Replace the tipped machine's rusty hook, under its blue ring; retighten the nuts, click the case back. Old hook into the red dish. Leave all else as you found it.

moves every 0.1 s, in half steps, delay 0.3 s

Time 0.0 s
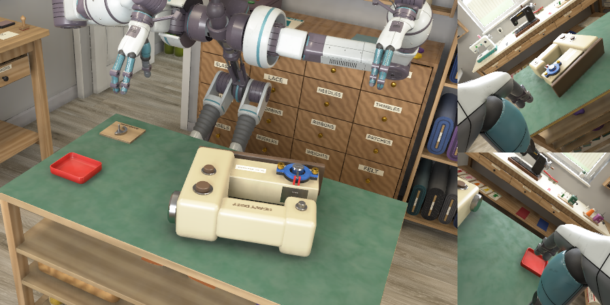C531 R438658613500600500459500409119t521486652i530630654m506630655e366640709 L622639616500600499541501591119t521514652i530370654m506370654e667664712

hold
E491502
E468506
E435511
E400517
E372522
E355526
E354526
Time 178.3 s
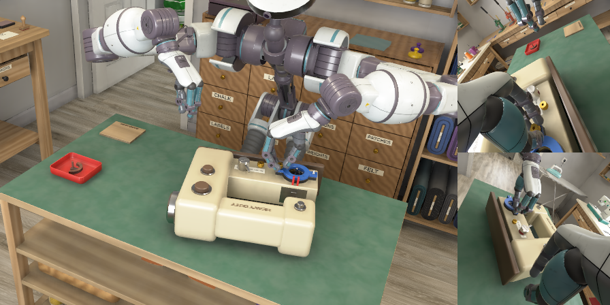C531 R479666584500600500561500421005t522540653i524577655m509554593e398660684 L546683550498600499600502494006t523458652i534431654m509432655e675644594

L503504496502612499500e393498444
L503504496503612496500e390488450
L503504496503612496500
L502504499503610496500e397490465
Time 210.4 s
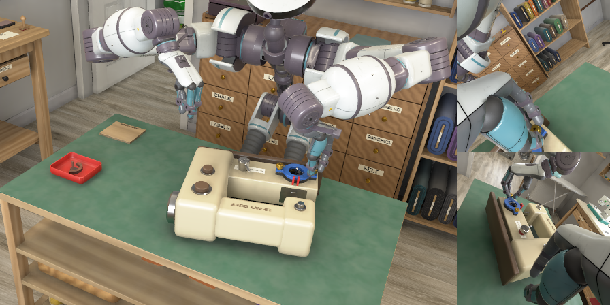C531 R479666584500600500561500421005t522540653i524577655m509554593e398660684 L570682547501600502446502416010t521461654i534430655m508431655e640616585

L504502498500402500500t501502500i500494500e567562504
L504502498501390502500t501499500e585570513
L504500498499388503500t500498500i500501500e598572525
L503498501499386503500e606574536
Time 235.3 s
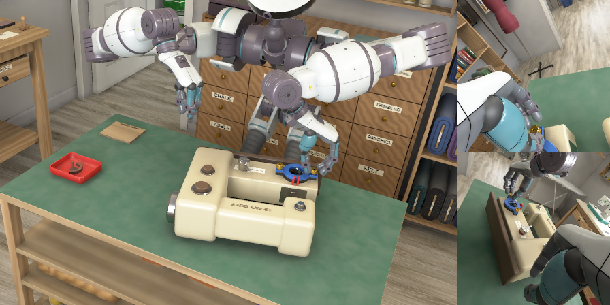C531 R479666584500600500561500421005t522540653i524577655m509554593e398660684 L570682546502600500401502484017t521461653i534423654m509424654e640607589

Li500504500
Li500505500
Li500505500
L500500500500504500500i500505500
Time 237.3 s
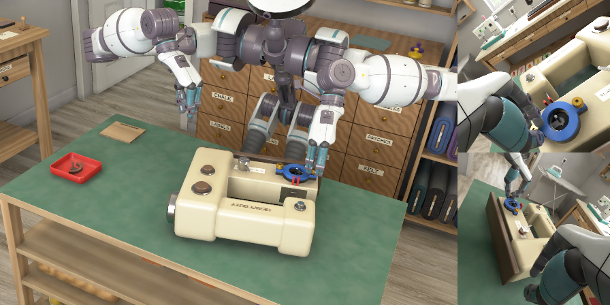C531 R479666584500600500561500421005t522540653i524577655m509554593e398660684 L569682547502600498527501596006t523458653i533434654m508429655e687642605

L506500495502582504500e504510503
L504500496502584504500
L504500496502586504500
L504500494503586501500
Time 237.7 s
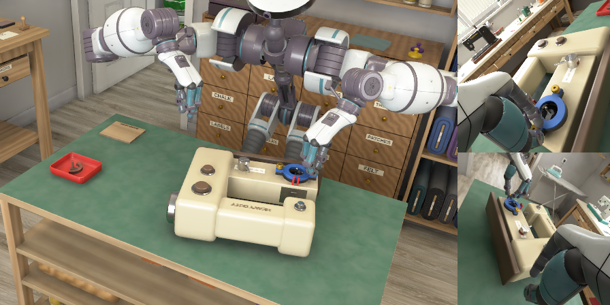C531 R479666585500600500561500421005t522540653i524577655m509554593e398660684 L569682547500600498577501563006t523457653i534434654m508429655e693647611

L504500494503592501500
L502500495502598499500t496485495m500510495e436492440
L502502495502604499500
L500500496502610499500e410486429
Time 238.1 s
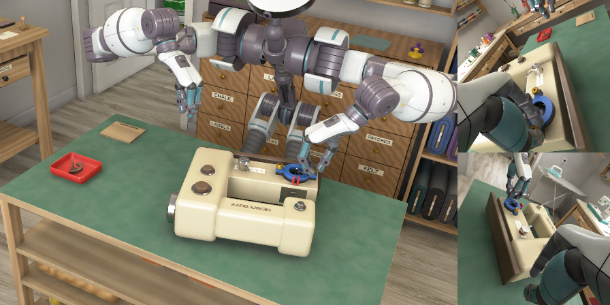C531 R479666584500600500561500421005t522540653i524577655m509554593e398660684 L570682547498600499599502510006t523457653i534434654m508429655e690648607

L500500496502612499500
L498500496502614499500e398474435
L496500497503614496500
L496500497501614497500e400478448
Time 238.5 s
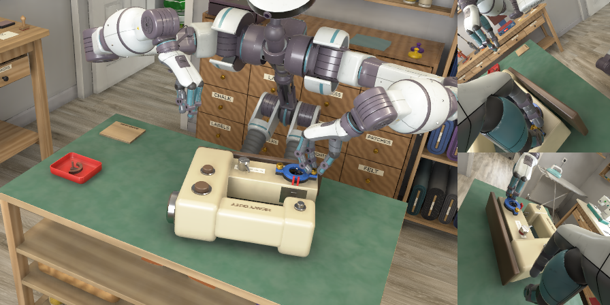C531 R479666584500600500561500421005t522540653i524577655m509554593e398660684 L570682547498600500582502443006t523457653i534434654m509428655e676647595

L497500499501598497500t494485495i499507498e417464464
L497500499500578496500e436430485
L498500501500562496500t493485494i498510496m500506497e446402500
L500498500498558496500t499484495e449392510
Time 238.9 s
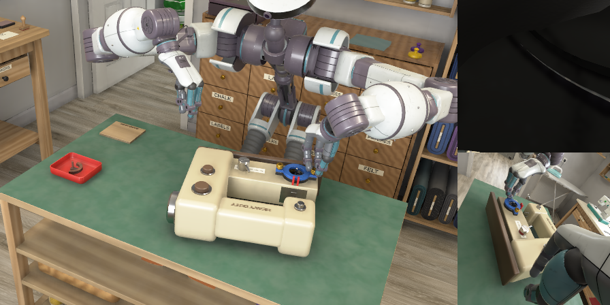C531 R479666584500600500561500421005t522540653i524577655m509554593e398660684 L570682547498600502519502402006t525457653i534433655m509430654e658643584

L501498502499556498500e451400514
L503498501499556498500e455418514
L503496501501542497500e467444510
L504496500499522498500
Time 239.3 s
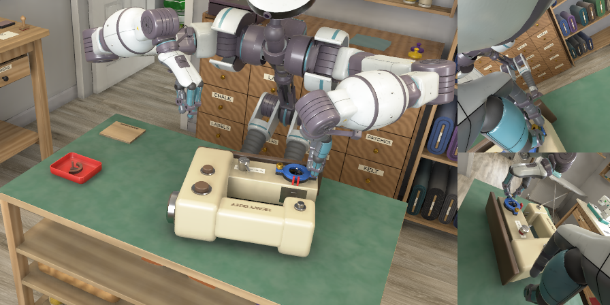C531 R479666584500600500561500421005t522540653i524577655m509554593e398660684 L570683547500600502472502404005t525457653i535432655m508432653e647627583

L504498500
hold
hold
Rt500497500i500502499 Lt496490497i498507498m500501500
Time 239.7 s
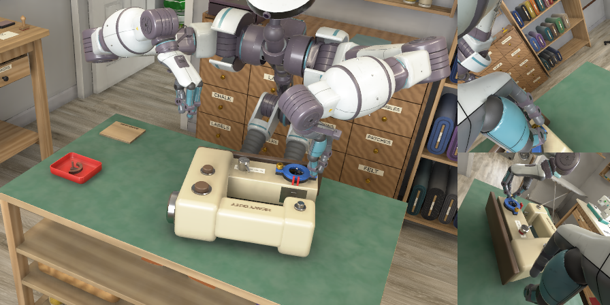C531 R479666584500600500561500421005t522540653i524577655m509554593e398660684 L569683547501600502446502416004t529457653i535431655m508435652e640615585

Rt500494500i500505499 Lt499498500i499502500
Rt500491500i499508500 Lt500501500i500499500m500499500
Rt500489500i499510500
Rt500491500i499509500 Lt499500499i500499499m500498499
Ri499506500 Lt499500500m500498500
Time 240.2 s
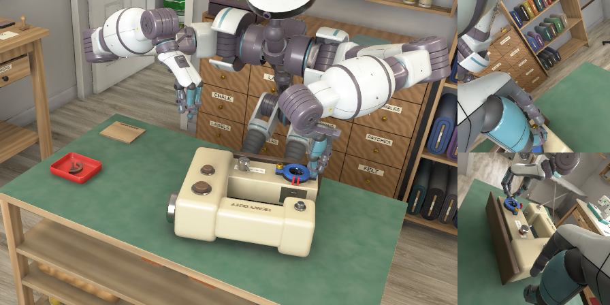C531 R479666584500600500561500421008t522538653i524578654m509554593e398660684 L569682547501600502446502416005t529458653i535431656m508435652e640615585

Lt499503500i500496500m500495501
Lt496507500i500491500m501488502
Lt493512499i499488500m501481502
Lt494507500m501486502
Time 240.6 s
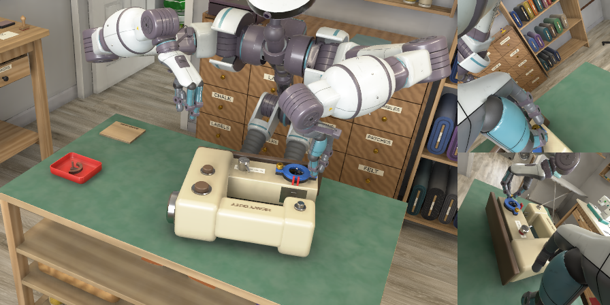C531 R479666584500600500561500421025t521527653i522589655m509554593e398660684 L570682547501600502446502416008t530460653i535430655m508433652e641615585

Lt496502500m500494501
Lm500500501
L500494500t499498500m500502500
L500482500e493478508
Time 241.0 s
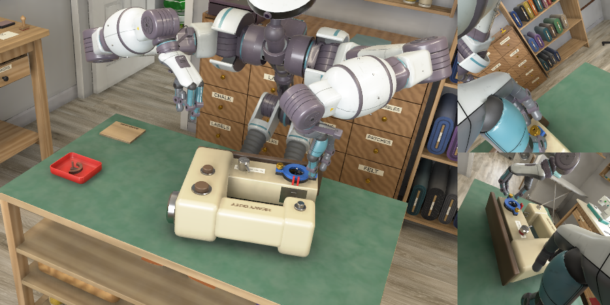C531 R479666584500600500561500421026t521526653i522590655m509554593e398660684 L570682547501600502446502416032t524470653i534418655m509416654e641615585

L502468499500496500500e491464513
L504460498500486500500e498470514
L511460495500468500500e516492510
L522466487500442500500e543532501
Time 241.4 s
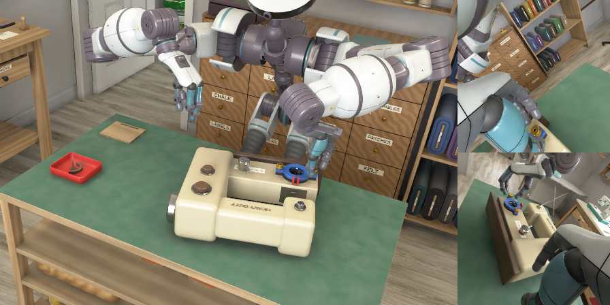C531 R479666584500600500561500421026t521526653i522590655m509554593e398660684 L570681547501600502446502416031t522468653i534417655m509417655e640614586

L533470481500420500500e571568498
L546478477501404502500e589584502
R505500497500502500500 L552484474499398503500e598580516
R515500490500506500500 L554486473498396501500e601576527
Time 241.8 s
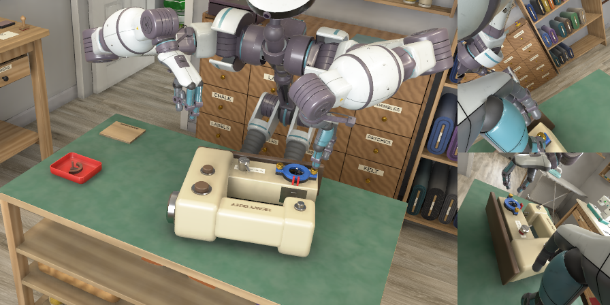C531 R479666585500600500561500421026t521526653i522590655m509554593e398660684 L572673546501600501465501406031t522468653i534417655m509417655e643612588

R530504480500516500500 L554490475500396500500e599580533
R550506466500532500500 L556492474501396502500e601570545
R566508453500550500500 L557496471499396503500e599564553
R581508443498566501500 L555496472498396501500e597562563
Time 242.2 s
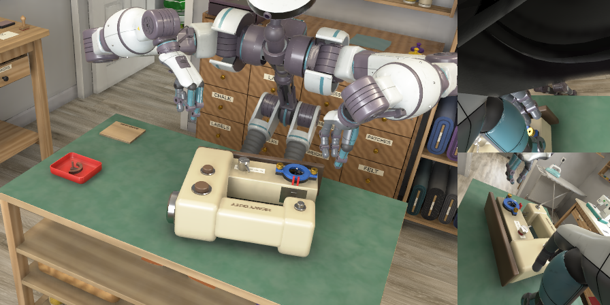C531 R480666584500600500560500420026t521526653i522590655m509554593e398660683 L581669541500600501531500405031t522468653i534417655m509417655e661627590

R587510438496574500500 L556496474498396501500e590550567
R593508435496578500500 L554496473498396501500e585546571
R593512435496578502500 L554494473496398502500
R592512434496578502500 L554496473496398500500
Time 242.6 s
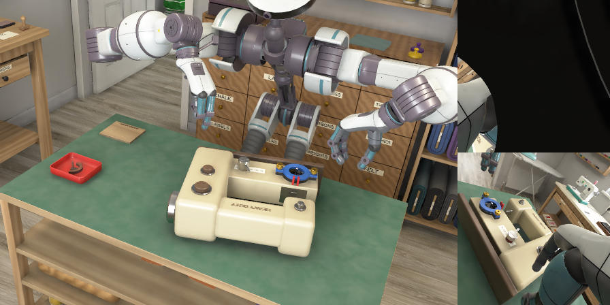C531 R492668575500600501532501405026t521526653i522590655m509554593e404655672 L591668535501600501586500449031t522468653i534417655m509417655e680640599

R587522438496572502500 L554496473496398500500
R572524448496562504500 L550496475498404501500
R553528462497546504500 L543494478496418502500
R529528478497528504500e547494465 L534496483496444500500
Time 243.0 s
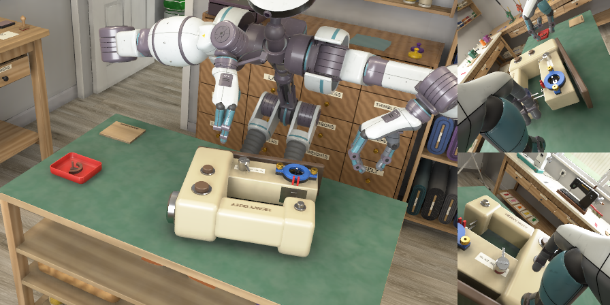C531 R510670562501600499480500402026t521526653i522590655m509554593e422646650 L602667530501600501598499517031t522468653i534417655m509417655e694648612

R512528489498512501500 L525496487497470499500
R503518496 L514498493499486498500
hold
R500502500 L502502499
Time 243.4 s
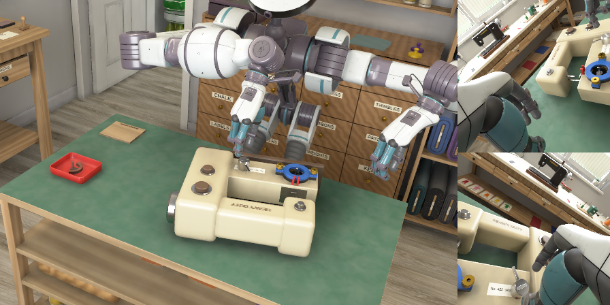C531 R522675554499600498449498414026t521526653i522590655m509554593e438644636 L611666525499600501574500567031t522468653i534417655m509417655e701651620

hold
hold
hold
hold
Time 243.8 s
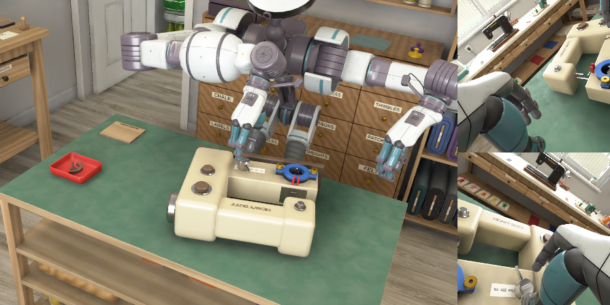C531 R522677553499600498448497415026t521526653i522590655m509554593e439644636 L613666524500600500570500572031t522468653i534417655m509417655e702652621

hold
R500506500500494500500
R501514502500490500500
R499524503500490500500
R500530500
R500526500
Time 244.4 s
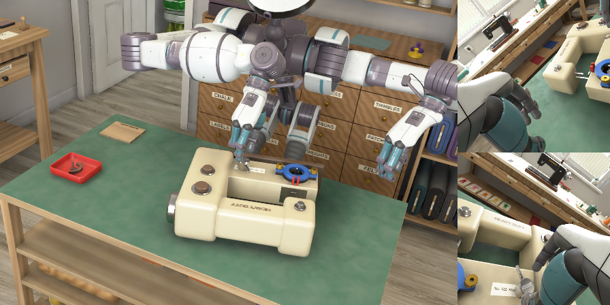C531 R522678553499600498450497414026t521526653i522590655m509554593e438645636 L613666524500600500570500572031t522468653i534417655m509417655e702652621

R502518499
R500508500
hold
hold
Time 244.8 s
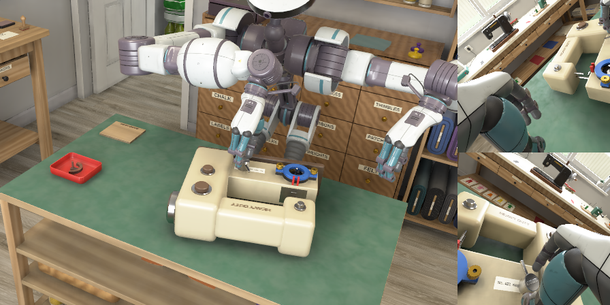C531 R522683553499600498453497412026t521526653i522590655m509554593e437648637 L613666524500600500570500572031t522468653i534417655m509417655e702652621

hold
Rt500502500i500498500
Rt500505500i500495500
hold
Rt500504500i501495500
Rt500503500i501495500
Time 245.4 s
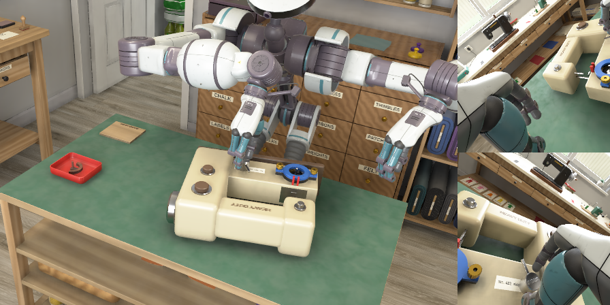C531 R522684553499600498453497412025t522527653i522589655m509554593e437649637 L613666524500600500570500572031t522468653i534417655m509417655e702652621

Rt500503500i501495500
Rt499503500i500495500
Rt499500500i499500500
Rt500504499i500495499m500500499
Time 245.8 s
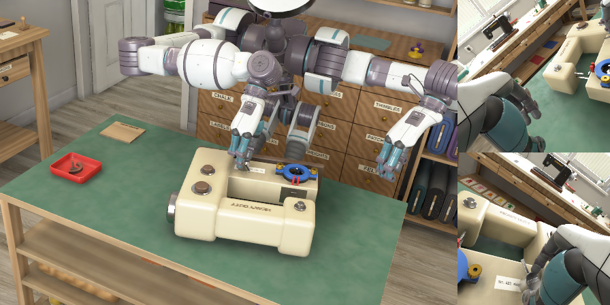C531 R522684553499600498453497412016t522532653i523583655m509554593e437649637 L613666524500600500570500572031t522468653i534417655m509417655e702652621

Rt501510498i501489497m500499496
Rt502515497i503485496
Ri502486496m500500496
Rt501516496i502485496m500500496
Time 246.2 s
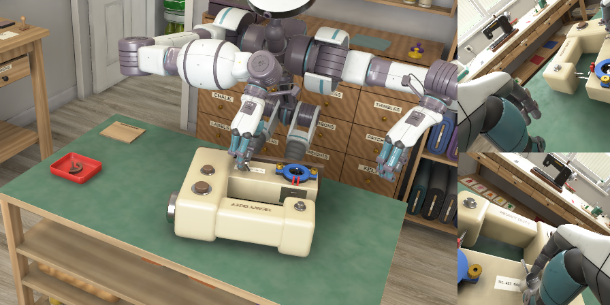C531 R522684553499600498453497412014t521533653i523581655m509554592e437649637 L613666524500600500570500572031t522468653i534417655m509417655e702652621

Rm500500496
Rm500500496
Rt502515496m500500496
R500490500
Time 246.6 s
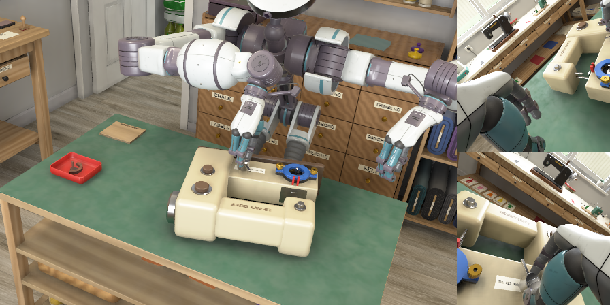C531 R522684553499600498453497412013t521534653i523580655m509554587e437649637 L613666524500600500570500572031t522468653i534417655m509417655e702652621

R502474499m500500496
R511458499500506500500e518472491
R526452498500514500500e537456481
R553454494501522502500m500502498e562420476 Le499502498
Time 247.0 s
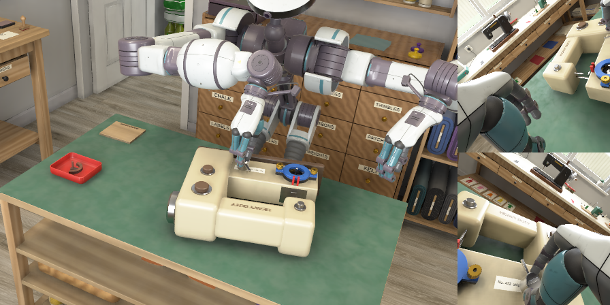C531 R522683553499600498453497412012t521534653i523580655m509554582e437649637 L613666524500600500570500572031t522468653i534417655m509417655e702652621

R581462488501530502500e593388471
R603474486500534500500e622372470
R614490487500538500500e640386472
R609498485498536501500e639426470
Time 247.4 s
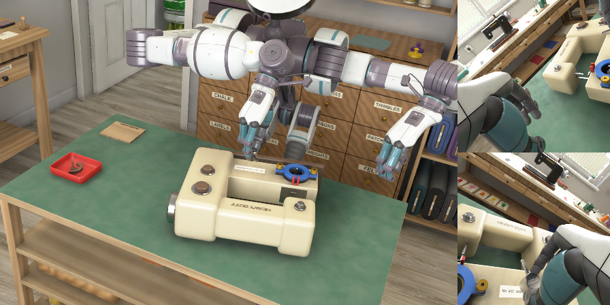C531 R529674552499600498443498418013t521534653i523580655m509555579e443640634 L613666524500600500570500572031t522468653i534417655m509417655e701653620

R595508488498532501500e624474466
R569514490500522500500
R539520494500512500500
R514518497
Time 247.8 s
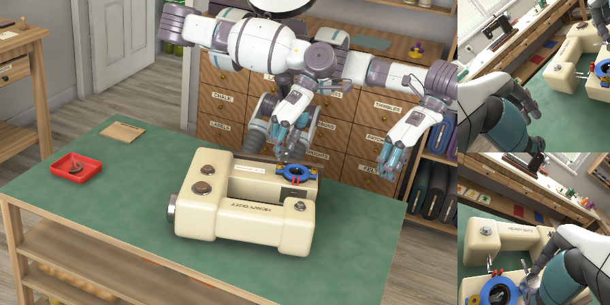C531 R550672550498600498425497434013t521534653i523580655m509556578e469619627 L613666524500600500570500572031t522468653i534417655m509417655e701652621

R504510500
R501504502
hold
hold
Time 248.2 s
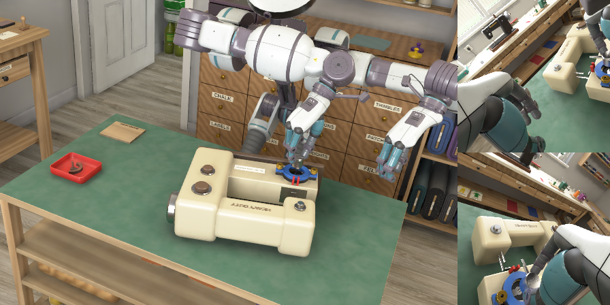C531 R558676548498600499419498441013t521534653i523580655m509556578e482620623 L613666524500600500570500572031t522468653i534417655m509417655e701652621

hold
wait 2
R500500500500502500500
R502500499500504500500
R501502497502508499500
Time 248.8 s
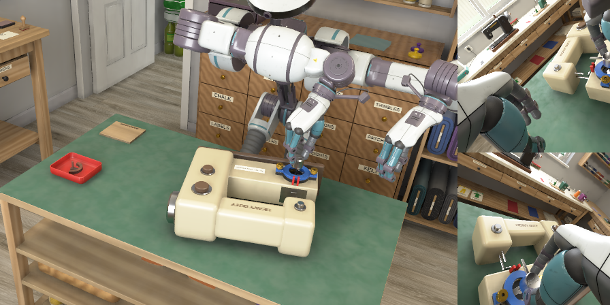C531 R558676549498600498420497440013t521534653i523580655m509556578e481621623 L613666524500600500570500572031t522468653i534417655m509417655e702652621

R501506497
R501510497502504499500
R500514500500502500500
R500516500
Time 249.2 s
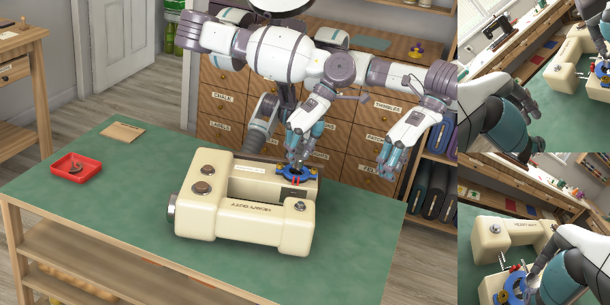C531 R558676548498600499418498443013t521534653i523580655m509556578e482621623 L613666524500600500570500572031t522468653i534417655m509417655e702652621

R500516500
R500514500
R500510500
R500506500
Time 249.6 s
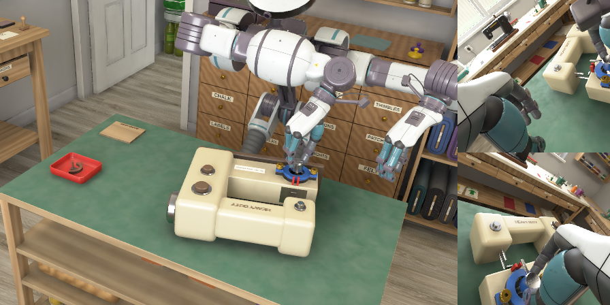C531 R558679548498600499417498444013t521534653i523580655m509556578e483623622 L613666524500600500570500572031t522468653i534417655m509417655e702652621

hold
Rt503514497
hold
hold
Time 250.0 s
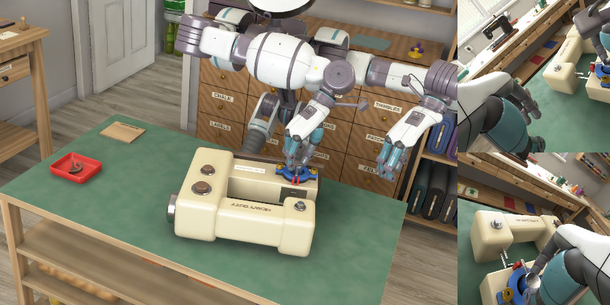C531 R558681548498600499417498444013t521534653i523580655m509556578e483624622 L613666524500600500570500572031t522468653i534417655m509417655e702652621

R500500500499500498500
R500502500
R500506500
R500508500e498500501
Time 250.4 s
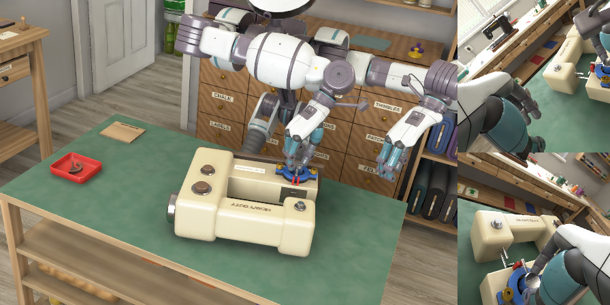C531 R558681548498600499417498444014t522534653i523580655m509556578e483624622 L613666524500600500570500572031t522468653i534417655m509417655e702652621

R500508500e498500501
R500506500e498500501
hold
hold
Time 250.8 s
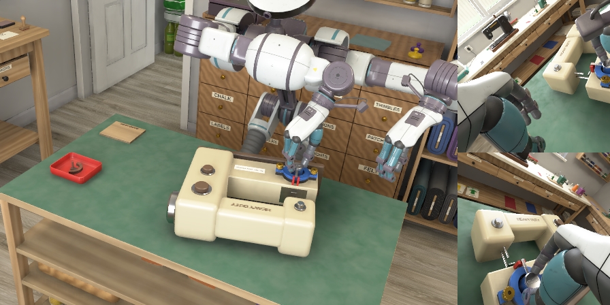C531 R558682548499600499417499444014t522534653i523580655m509556578e482624622 L613666524500600500570500572031t522468653i534417655m509417655e702652621

Rt501511497i502489497
Rt500504499i500496499
Rt500499500i500501500
hold
Rt500499500
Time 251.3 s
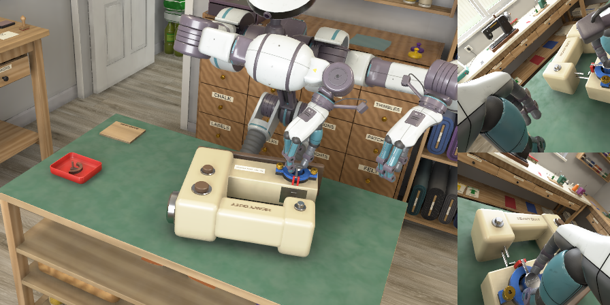C531 R558683548499600499417499444014t522534653i523580655m509556578e482624622 L613666524500600500570500572031t522468653i534417655m509417655e701652621

Rt500499500i500501500
Rt500497500i499503500
Rt500493500i499508500m500499504
Rt500491500i499509499m500498508
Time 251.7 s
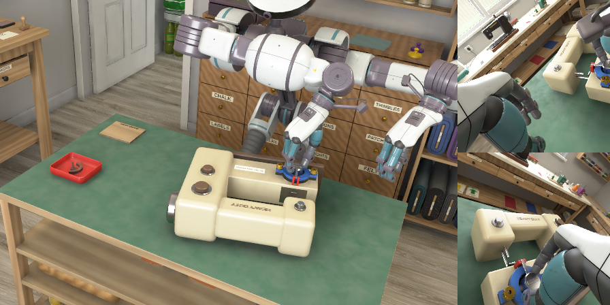C531 R558683548499600499417499444016t522532653i523582655m509556578e482624622 L613666524500600500570500572031t522468653i534417655m509417655e701652621

Rt500491500i500505500m500498509
Rt500496500m500499509
Rt500501500m500500506
R500498500t500503500m500501504
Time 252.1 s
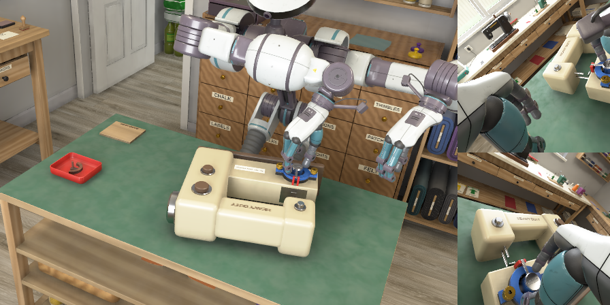C531 R558683548499600499417499444027t522525653i522590654m509554584e482624622 L613666524500600500570500572031t522468653i534417655m509417655e701652621

R500484500
R499470498
R489466492502498499500m500500501
R478474482502496499500
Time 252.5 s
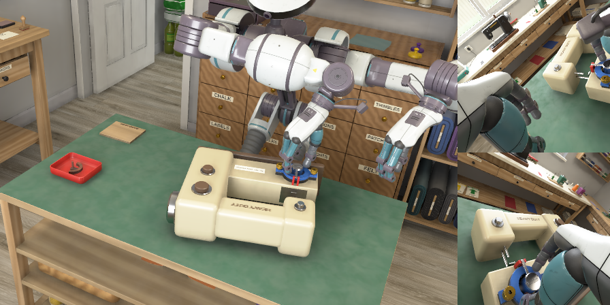C531 R558683548499600499417499444027t522524653i522590655m509554592e482624622 L613666524500600500570500572031t522468653i534417655m509417655e701652621

R466490472502494499500e479496506
R461502468502494499500e476502505 L499500498
R471514479e481506503
R488518490e491508500
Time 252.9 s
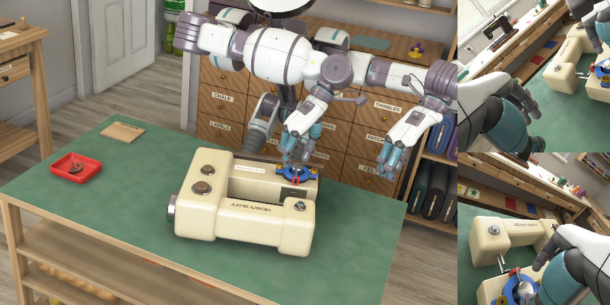C531 R556677546499600500418499443027t522525653i522590655m509554593e481622623 L613666524500600500570500572031t522468653i534417655m509417655e702652621

R499518498
R500516500
R500522500
R499526498
